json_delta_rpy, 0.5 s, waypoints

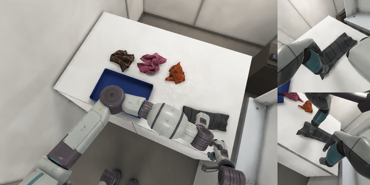R 584 -407 886, 1 1 -100, 100 10 1, 16, tips 21 33 153, 23 83 155, 9 54 93. L 682 -292 893, -1 0 -100, -100 -6 1, 16, tips 22 -33 153, 23 -84 155, 8 -54 93. Base. Camera 404 -83 1847, 30 20 -93, 45 -89 -4

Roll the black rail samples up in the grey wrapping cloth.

{"right": {"position": {"x": -28.8, "y": 8.5, "z": 7.9}, "rotation": {"roll": 0.2, "pitch": 0.3, "yaw": -5.4}, "grip": 0.14, "thumb": {"thumb_x": 0.3, "thumb_y": -0.3, "thumb_z": 0.3}, "index": {"index_x": -0.2, "index_y": 0.6, "index_z": 0.1}, "middle": {"middle_x": 0.0, "middle_y": 0.0, "middle_z": 0.2}}, "left": {"position": {"x": 24.0, "y": -5.5, "z": 3.5}, "rotation": {"roll": 0.4, "pitch": -0.4, "yaw": 2.3}, "grip": 0.14, "thumb": {"thumb_x": 0.3, "thumb_y": 0.3, "thumb_z": -0.1}, "index": {"index_x": 0.1, "index_y": -0.3, "index_z": -0.3}, "middle": {"middle_x": -0.1, "middle_y": 0.0, "middle_z": 0.1}}, "base": {"forward": -0.1, "left": -0.2, "turn_left": 0.0}}
